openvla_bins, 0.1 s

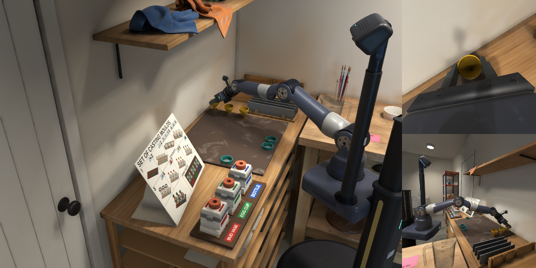R 80 -191 2255, -55 29 78, 69 -37 63, 52. Base. Camera 1050, -1 -87 -50

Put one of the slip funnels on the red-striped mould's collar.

128 120 111 129 127 127 99 128 128 128
